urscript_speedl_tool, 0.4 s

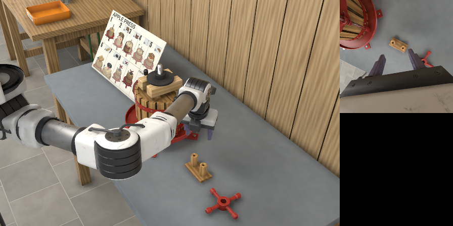R 96 847 990, 8 95 29, 95 1 -32, 62. Base. Camera 1048, 0 61 79, 100 0 0

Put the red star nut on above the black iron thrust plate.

speedl(in_tool([-0.163, 0.145, 0.109, 0.02, -0.38, -0.09]), a=5)
rq_move(111)
set_base([0.000, 0.000, 0.000])
